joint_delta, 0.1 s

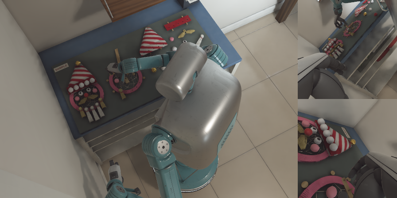R joints 49 8 -50 105 7 -100 51, 520 -29 74, 0 0 -100, 100 0 0, 21, tips 17 22 107, 17 72 108, 6 44 74. L joints -42 28 84 141 106 -98 -42, 180 409 162, 0 0 -100, -77 64 0, 96, tips 15 12 123, 21 -106 124, 4 -106 125. Torso joints 250. Base. Camera -78 497 1553, 23 -32 -92, -84 -55 -2

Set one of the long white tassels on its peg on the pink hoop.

R498497504500497498495499t500500500i500500500m500500500 L500502500500500500502500 T501
